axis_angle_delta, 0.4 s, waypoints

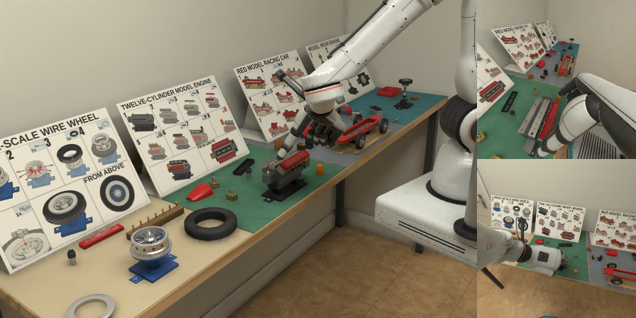R 437 195 152, 48 13 -86, 24 -97 -2, 96, tips 21 -14 176, 22 145 177, 9 62 105, -14 57 94, -30 55 84. Base. Camera -488 1072 641, 75 -54 -38, -60 -80 -5

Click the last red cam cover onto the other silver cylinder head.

position: 0.0 0.0 0.0; rotation: -0.97 0.01 -0.25 0.2; gripper: 9.7; thumb: -0.1 0.0 0.0; index: 0.0 0.1 0.0; middle: 0.0 0.0 0.0; ring: 0.0 0.0 0.0; little: 0.0 0.0 0.0
base: -0.3 6.3 0.0
